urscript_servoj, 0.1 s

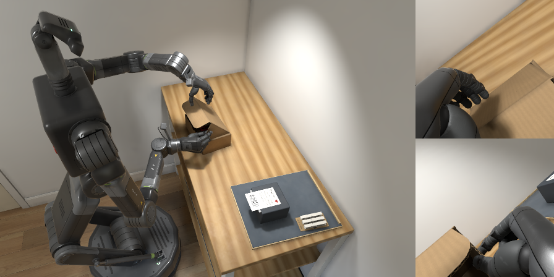R joints 8 12 -52 103 -77 -72 156, 466 -68 125, 95 29 -13, 31 -92 25, 0, tips 15 39 125, 16 54 126, 6 45 63, -10 43 55, -22 41 51. L joints 72 23 -65 103 49 -96 59, 485 40 214, -11 2 -99, -98 15 11, 59, tips 15 -10 124, 21 -84 126, 4 -84 125, -12 -85 122, -27 -87 109. Torso joints 348. Base. Camera 22 -883 1048, 33 61 -72, 87 -49 -1
servoj([0.1349, 0.2060, -0.9100, 1.7990, -1.3446, -1.2621, 2.7286]) # right
rq_move(255) # right
set_thumb([0.015, 0.039, 0.125]) # right
set_index([0.016, 0.054, 0.126]) # right
set_middle([0.006, 0.045, 0.063]) # right
set_ring([-0.010, 0.043, 0.055]) # right
set_little([-0.022, 0.041, 0.051]) # right
servoj([1.2551, 0.4035, -1.1296, 1.8014, 0.8511, -1.6718, 1.0249]) # left
rq_move(98) # left
set_thumb([0.015, -0.010, 0.124]) # left
set_index([0.021, -0.084, 0.126]) # left
set_middle([0.004, -0.084, 0.125]) # left
set_ring([-0.012, -0.085, 0.122]) # left
set_little([-0.027, -0.087, 0.109]) # left
set_torso([0.348])
set_base([0.000, 0.000, 0.0000])

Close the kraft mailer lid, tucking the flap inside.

servoj([0.1353, 0.2095, -0.9087, 1.7971, -1.3334, -1.2560, 2.7220]) # right
set_thumb([0.014, 0.055, 0.119]) # right
set_index([0.019, 0.038, 0.120]) # right
set_ring([-0.010, 0.044, 0.055]) # right
servoj([1.2571, 0.4026, -1.1292, 1.7961, 0.8532, -1.6717, 1.0206]) # left
set_base([0.000, 0.000, 0.0002])
